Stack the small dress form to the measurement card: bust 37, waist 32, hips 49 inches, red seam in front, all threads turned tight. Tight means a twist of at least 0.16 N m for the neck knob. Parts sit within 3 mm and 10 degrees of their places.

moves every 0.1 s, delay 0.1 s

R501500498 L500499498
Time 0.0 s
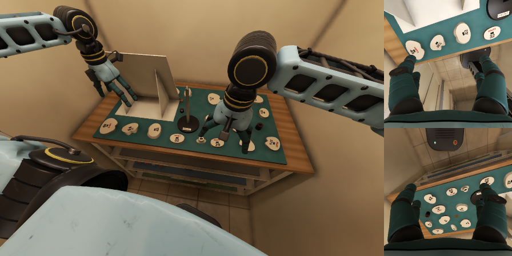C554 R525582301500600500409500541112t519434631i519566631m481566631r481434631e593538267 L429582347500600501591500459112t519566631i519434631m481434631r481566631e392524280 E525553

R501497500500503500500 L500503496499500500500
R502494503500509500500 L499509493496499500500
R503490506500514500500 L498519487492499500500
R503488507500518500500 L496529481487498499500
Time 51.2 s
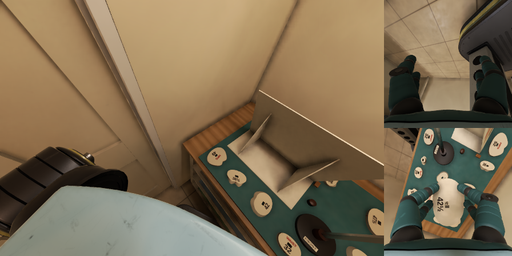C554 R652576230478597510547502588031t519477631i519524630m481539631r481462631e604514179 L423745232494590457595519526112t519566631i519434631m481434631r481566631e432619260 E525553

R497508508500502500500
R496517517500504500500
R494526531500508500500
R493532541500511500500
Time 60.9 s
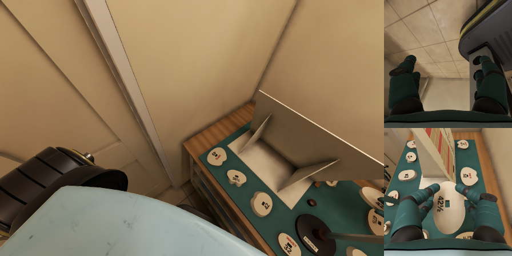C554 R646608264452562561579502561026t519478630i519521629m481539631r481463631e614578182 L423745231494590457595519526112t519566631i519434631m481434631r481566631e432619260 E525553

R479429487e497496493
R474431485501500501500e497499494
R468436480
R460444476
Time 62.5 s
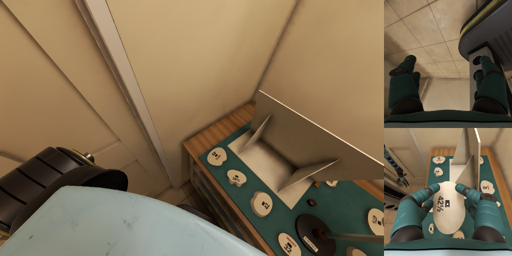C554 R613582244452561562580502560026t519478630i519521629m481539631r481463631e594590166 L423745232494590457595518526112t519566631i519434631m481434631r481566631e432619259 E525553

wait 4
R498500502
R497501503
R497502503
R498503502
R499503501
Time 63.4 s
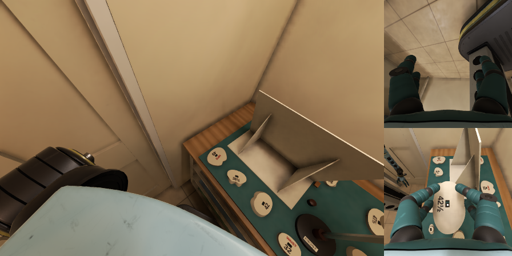C554 R613583245452561562580502560026t519478630i519521629m481539631r481463631e593590166 L423745232494590457595518526112t519566631i519434631m481434631r481566631e432619259 E525553

R499504500
R499506500
R499509500
R499510500
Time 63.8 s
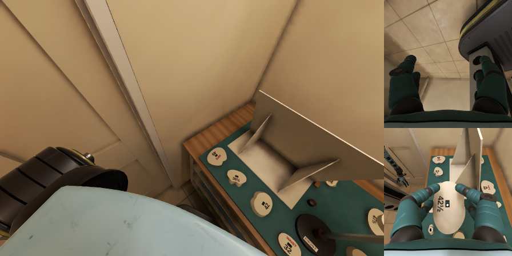C554 R613584245452561562580502560026t519478630i519521629m481539631r481463631e592591166 L423745232494590457595518526112t519566631i519434631m481434631r481566631e432619259 E525553

R499511500
R499512500
R499513500
R499518500
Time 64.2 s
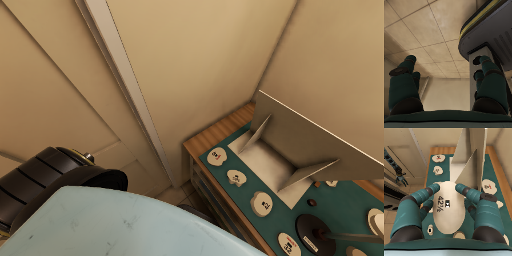C554 R613588244452561562580502560026t519478630i519521629m481539631r481463631e590592165 L423745232494590457595518526112t519566631i519434631m481434631r481566631e432619259 E525553

R500524500
R500536500
R500546501
R499556500e479509496
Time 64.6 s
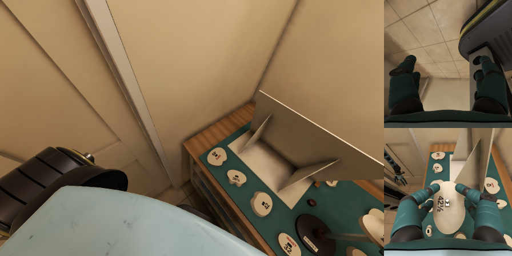C554 R613595244452561562580502560026t519478630i519521629m481539631r481463631e588594165 L423745232494590457595518526112t519566631i519434631m481434631r481566631e432619259 E525553

R499562500e480509497
R499565500e481509498
R500565500
R499560500
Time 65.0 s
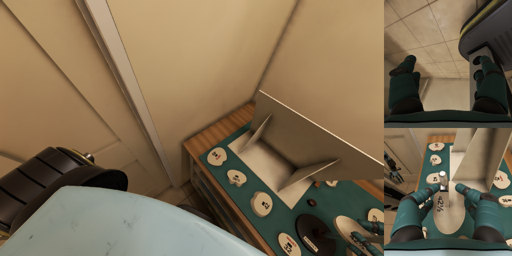C554 R613616245451561563580502560026t519478630i519521629m481539631r481463631e580598164 L423745232494590457595518526112t519566631i519434631m481434631r481566631e432619260 E525553

R500553500
R500542500
R500531500t500499500r500511499
R499518500t500494501i500507501m500493500r500506500
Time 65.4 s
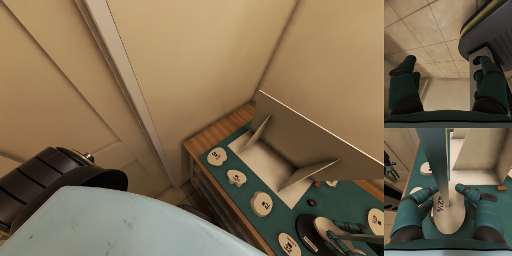C554 R613632245451561563580502560026t519478630i519521629m481539631r481463631e578600165 L423745232494590457595518526112t519566631i519434631m481434631r481566631e432619260 E525553

R499508500t500483501i500518502m500502500r500497500
Rt500477501i500525502m500508500r500490500
R500499500t500481500i500521501m500509500r500490500
Rr500492500
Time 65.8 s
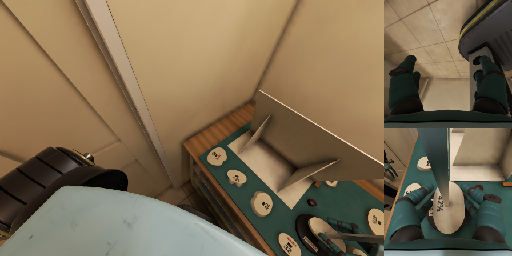C554 R613636244452561562580502560056t519463631i519535631m481541631r481460631e577601166 L423745232494590457595518526112t519566631i519434631m481434631r481566631e432619260 E525553

Rm500503500
Rr500499500
hold
E493500
E473499
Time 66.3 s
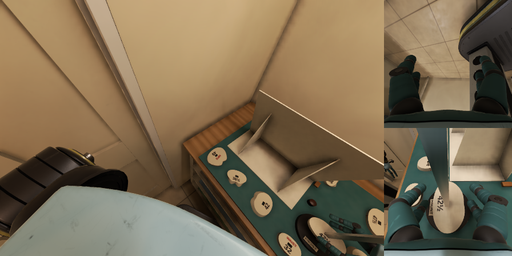C554 R613636244452561562580502560078t519453631i519547631m481547631r481452631e578601166 L423745232494590457595518526112t519566631i519434631m481434631r481566631e432619260 E525553

E442498
E408496
E378495
E357494
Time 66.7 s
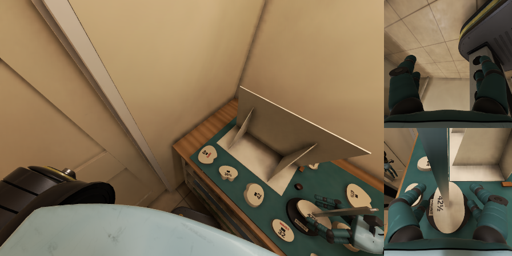C554 R609636265441562552567502574078t519453631i519547631m481547631r481452631e588601181 L424745217502590457588518543112t519566631i519434631m481434631r481566631e428619246 E514553

E347494
E349494
E362495
E386496
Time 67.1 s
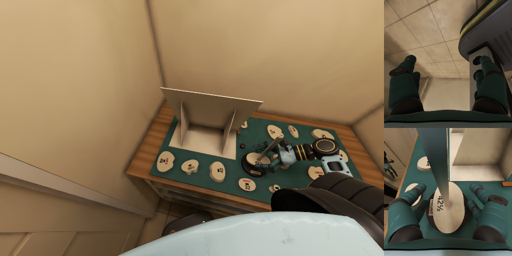C552 R562637324421561503505502600078t519453631i519547631m481547631r481452631e600601247 L451745170529590468541518589112t519566631i519434631m481434631r481566631e435620195 E475551

E419497
hold
hold
hold
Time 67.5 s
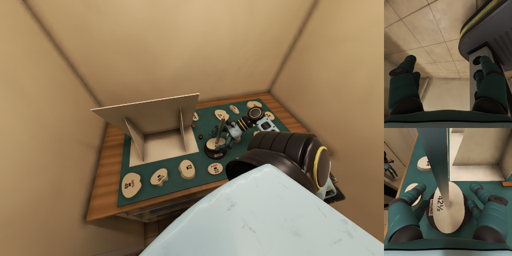C552 R529637339425561477472502596078t519453631i519547631m481547631r481452631e589602278 L473746156538590479510518598112t519566631i519434631m481434631r481566631e450620175 E456550

hold
hold
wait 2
R509492502t500496500i500504500m500504500r500496500
R519484505
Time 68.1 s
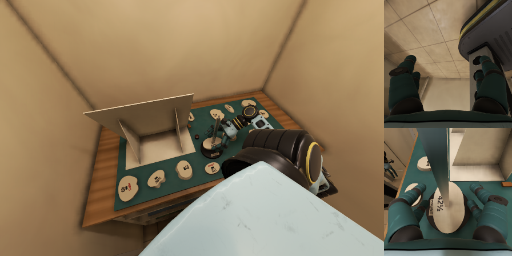C552 R526637339425561475470502595078t519453631i519547631m481547631r481452631e588602280 L475746156538590480507518598112t519566631i519434631m481434631r481566631e451620174 E454550

R531474509500502500500
R537470511500504500500
R535473512500510500500
R528481512500516500500
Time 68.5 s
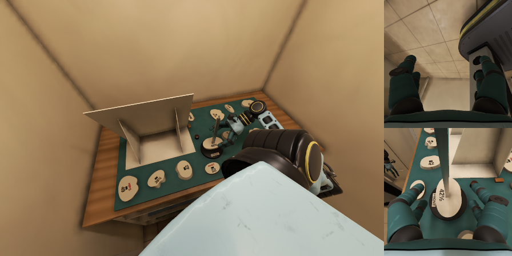C552 R534631342425562477472502596086t519449631i519551632m481551631r481449631e590599280 L475746156538590480507518598112t519566631i519434631m481434631r481566631e451620174 E454550

R522488513500521500500
R519492514500524500500
R519494515500525500500
R519496516501525500500
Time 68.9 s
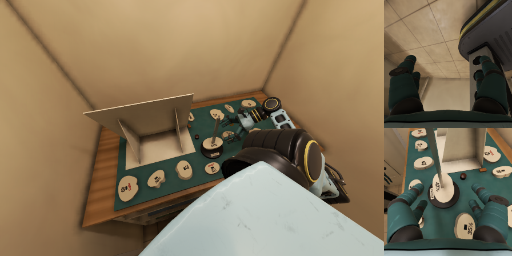C552 R543625347421562495495502600086t519449631i519551632m481551631r481449631e591599274 L475746156538590480507518598112t519566631i519434631m481434631r481566631e451620174 E454550

R520497517501525500500
R520498518501525500500
R519498519500525500500
R519499519500525500500
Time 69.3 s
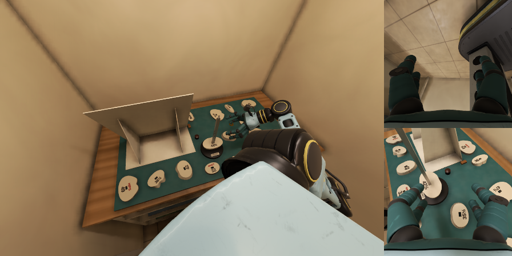C552 R550624354423561517523501597086t519449631i519551632m481551631r481449631e589600268 L475746156538590480507518598112t519566631i519434631m481434631r481566631e451620174 E454550

R519499520500526500500
R519499520501526500500
R519499520501525500500
R519500519500525499500
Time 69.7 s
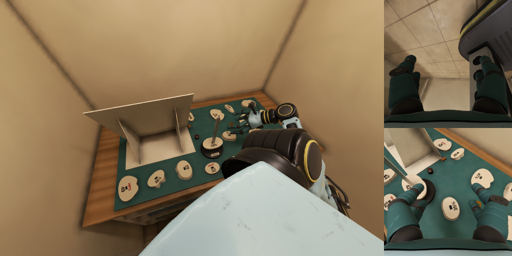C552 R555624360429561535546501589086t519449631i519551632m481551631r481449631e587602265 L475746156538590480507518598112t519566631i519434631m481434631r481566631e451620174 E454550

R519500519500525499500
R519501520500525499500
R519501520501525500500e494503494
R518501520501525500500
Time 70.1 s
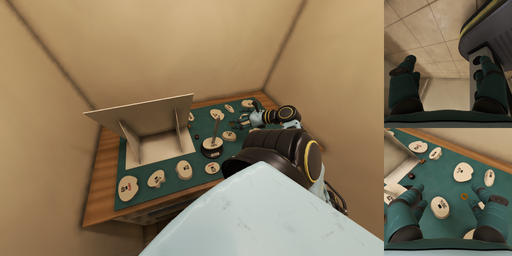C552 R562624367442562553568501573086t519449631i519551632m481551631r481449631e585603263 L475746156538590480507518598112t519566631i519434631m481434631r481566631e451620174 E454550

R518502520501526500500
R518502520501526500500
R518502520500526500500
R518502520500525499500
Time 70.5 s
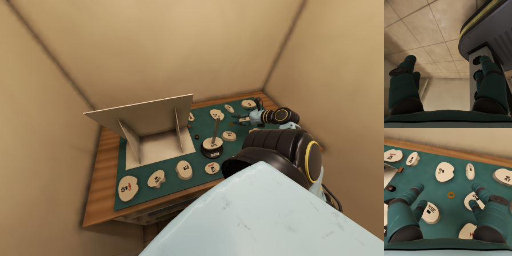C552 R568625374459561568586501551086t519449631i519551632m481551631r481449631e583605262 L475746156538590480507518598112t519566631i519434631m481434631r481566631e452620175 E454550

R517503519500525499500
R517503519501525499500
R517504519500525499500
R517504519500526499500
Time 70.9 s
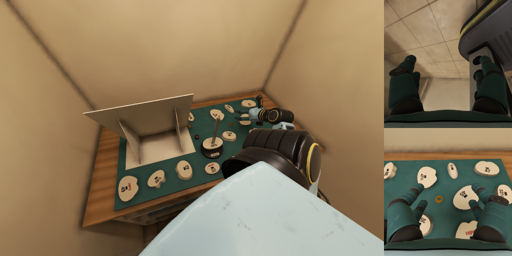C552 R575626381482561577597501522086t519449631i519551632m481551631r481449631e578609265 L475746156538590480507518598112t519566631i519434631m481434631r481566631e452620175 E454550

R516505519500526500500
R516506518500526500500
R515507517500526500500
R515509516500525499500
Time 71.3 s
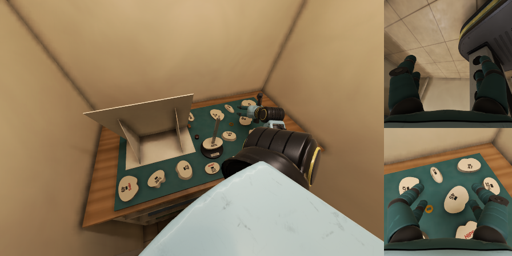C552 R582628387504561579600501494086t519449631i519551632m481551631r481449631e570615272 L475746156538590480507518598112t519566631i519434631m481434631r481566631e452620175 E454550

R514510516500525499500
R513511515500525499500
R510513513500525499500e471510525
R508514510499523499500e473508523
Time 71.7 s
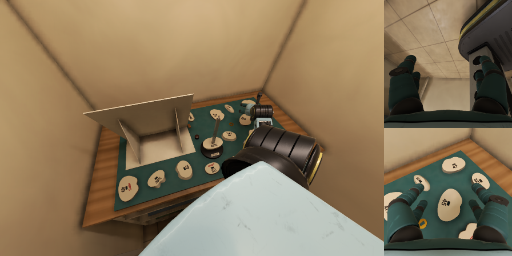C552 R587631392525561575594501467086t519449631i519551632m481551631r481449631e561619280 L475746156538590480507518598112t519566631i519434631m481434631r481566631e452620174 E454550

R505513506499519499500
R503511503500514500500
R501507501500509500500
hold
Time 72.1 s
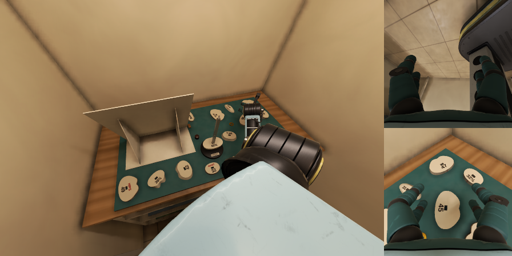C552 R589635394540561568586500449086t519449631i519551632m481551631r481449631e555620284 L475746156538590480507519598112t519566631i519434631m481434631r481566631e451620174 E454550

hold
hold
hold
R499509499
R497518499
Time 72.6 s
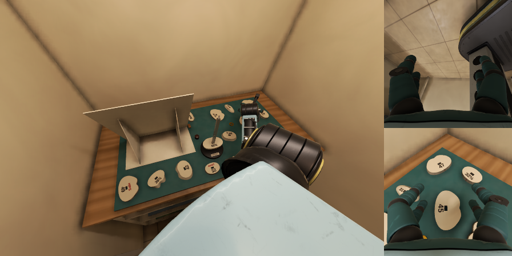C552 R589636395542561567584500446086t519449631i519551632m481551631r481449631e554620285 L475746156538590480507518598112t519566631i519434631m481434631r481566631e451620174 E454550

R497527499
R498530499
R499528499
R499523499t500507501i500495500m500495500r500505500
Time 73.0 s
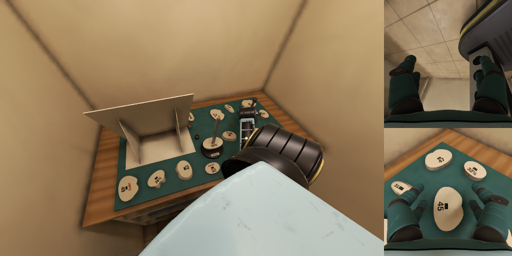C552 R588644394542561567584500446086t519449631i519551632m481551631r481449631e551621283 L475746156538590480507518598112t519566631i519434631m481434631r481566631e451620174 E454550

R499515499t500513501i500489500m500489500r500511500
R500508499t500512500m500489500r500511500
Rt500510500i500490500m500489500r500511500
Rt500511500i500489500m500501500r500499500
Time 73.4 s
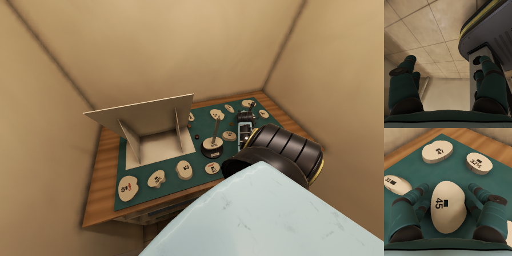C552 R588649394542561567585500447065t519461631i519542632m481543631r481457631e551621283 L475746156538590480507518598112t519566631i519434631m481434631r481566631e451620174 E454550

Rt500512500i500489500
Rt500507500i500489500
R500500500t500506500i500494500
Ri500494500
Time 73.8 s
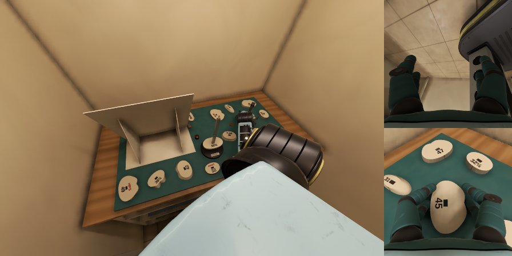C552 R588649394542562567585500447041t519472632i519530632m481544631r481456631e551621283 L475746156538590480507518598112t519566631i519434631m481434631r481566631e451620174 E454550

R500498500t500504499i500496499m500496500r500504500
R499495500t500506498i500490498m500489500r500510500e504499500
R499491500t500500499i500498500m500490500
R500488499t500502500i500497499m500497500r500503500
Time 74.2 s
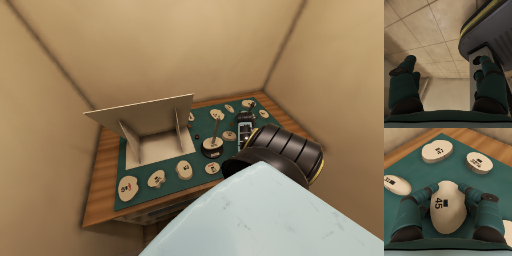C552 R588649394542562567584500446031t519477631i519525631m481543631r481457631e551621283 L475746156538590480507518598112t519566631i519434631m481434631r481566631e451620174 E454550

R500486499t500504499i500494498m500492499r500508499
R500487499m500492500r500508500
R500490499
Ri500498500r500508500
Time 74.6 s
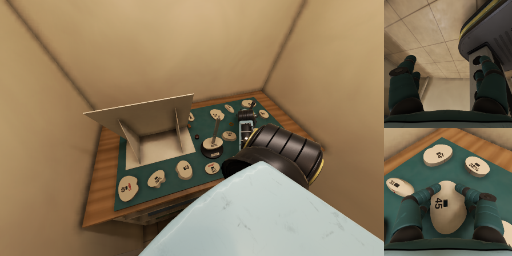C552 R588645394542562567585500447020t519482629i519518629m481542631r481457631e552621283 L475746156538590480507518598112t519566631i519434631m481434631r481566631e452620174 E454550

hold
R500499500
hold
hold
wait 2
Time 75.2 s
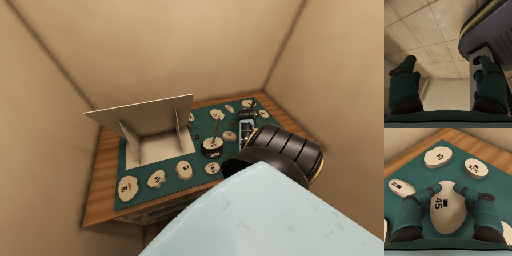C552 R588644394542562567584500447019t519482629i519517629m481542631r481457631e552621283 L475746156538590480507518598112t519566631i519434631m481434631r481566631e452620174 E454550

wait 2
R499486499500498500500
R498471499500495500500
R497453497500491499500e519496500
R496441496500488500500t500503500i500497499m500492499r500509499e525494501
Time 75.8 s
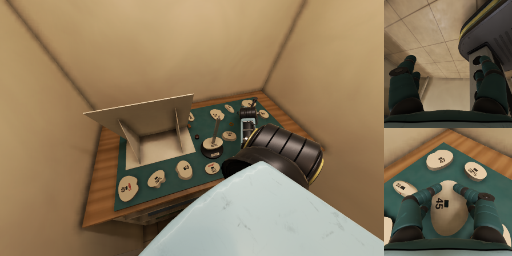C552 R588637394539562568587500450018t519482629i519517629m481540631r481459631e554620283 L475746156538590480507519598112t519566631i519434631m481434631r481566631e452620174 E454550

R493433494500485500500e529491503
R489429491500483500500e529489505
R486428488500480500500i500499500e530488507
R483429486500477500500e529487509
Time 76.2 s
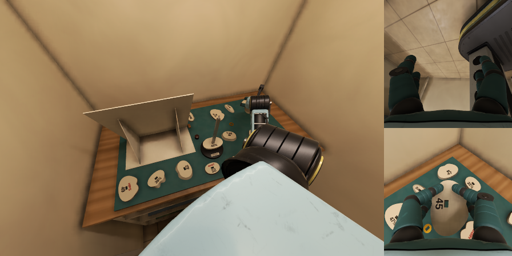C552 R585616392527562574594500466013t519485629i519514629m481539631r481460631e563618284 L475746156538590480507518598112t519566631i519434631m481434631r481566631e452620174 E454550

R480432484500475500500e527486511
R477436482500474500500e525485513
R476443480500474500500
R475449479500473500500
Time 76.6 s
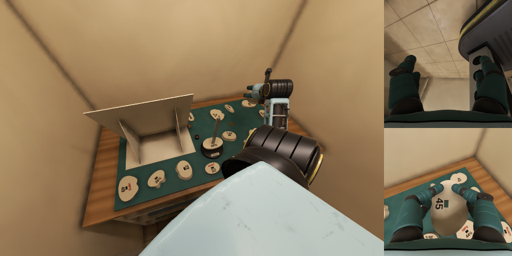C552 R579597388509562578599500489013t519485629i519514629m481539631r481460631e570614287 L475746156538590480507518598112t519566631i519434631m481434631r481566631e452620174 E454550

R474455478500473500500
R474460478500473500500
R474465478500473500500
R474470478500473500500e516486511
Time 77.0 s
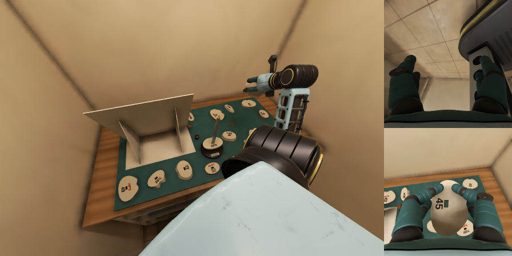C552 R571583381486562578598500518013t519485629i519514629m481539631r481460631e575610291 L475746156538590480507518598112t519566631i519434631m481434631r481566631e452620174 E454550

R473474477500473500500r500508500e522483503
R473477477500474500500e528480496
R473480476500474500500e528479492
R473484476499473500500e524481493
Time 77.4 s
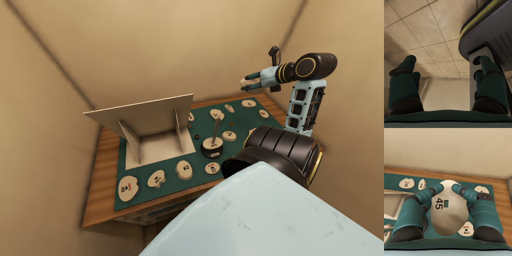C552 R561574372463562569588499548013t519485629i519514629m481539631r481460631e583604293 L475746156538590480507519598112t519566631i519434631m481434631r481566631e451620174 E454550

R473487476499473501500e521482493
R472490477499473501500e515485496
R472493477500473501500t500490502i500511502m500489500r500512500e512488497
R472495477500473501500r500510500e512488496
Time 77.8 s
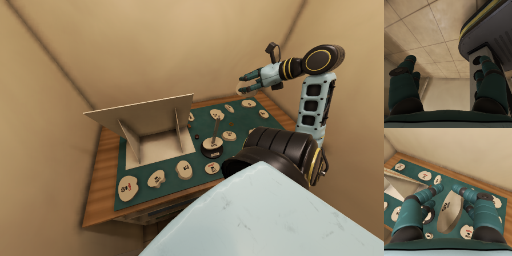C552 R553571365446562557573500569013t519485629i519514629m481533631r481467631e588600291 L475746156538590480507518598112t519566631i519434631m481434631r481566631e451620174 E454550

R473498477500473501500i500509502r500507500e509490497
R473500477500474501500
R474503478499474501500e504495501
R474506478499474500500e507492499
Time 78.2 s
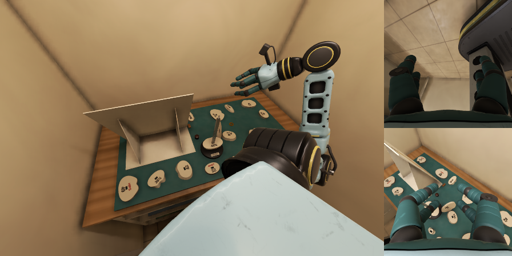C552 R544570358432562539550499587033t519475631i519524631m481525631r481475631e591597290 L475746156538590480507518598112t519566631i519434631m481434631r481566631e452620174 E454550

R475508479499473500500e507492499
R475510479500473500500e504495502
R476512479500473501500e500498504
R477514480500474501500e500499505
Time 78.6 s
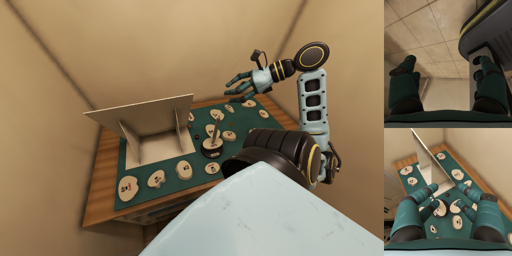C552 R536573350424562518522500597033t519475631i519525631m481525631r481475631e592595290 L475746156538590480507518598112t519566631i519434631m481434631r481566631e452620174 E454550

R478516481499474500500e505492503 Le500500500
R479517482499474500500e507489503
R482518485500475500500
R486517487500477500500
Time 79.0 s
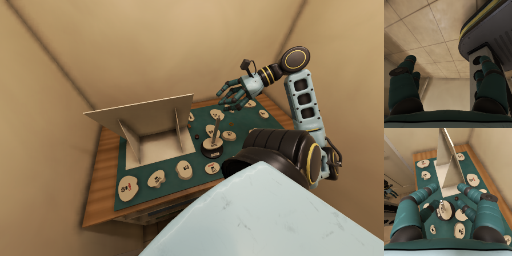C552 R529578344422562495493500600033t519475631i519525631m481525631r481475631e593593292 L475746156538590480507518598112t519566631i519434631m481434631r481566631e451620174 E454550

R490514492500481500500
R494511494500485500500
R496506497500491500500
hold
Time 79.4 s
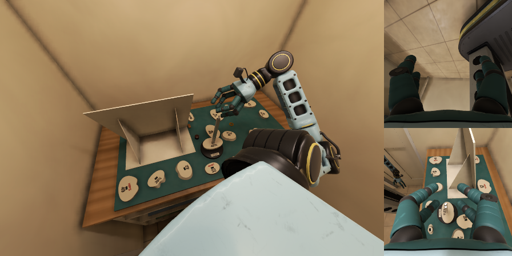C552 R526583341425562478472500596033t519475631i519525631m481525631r481475631e593591295 L475746156538590480507518598112t519566631i519434631m481434631r481566631e452620174 E454550

R499500499
hold
hold
R503507502500504498500t500488500i500512500m500512500r500489500
R507514506501508496500t500476500i500524500m500524500r500477500
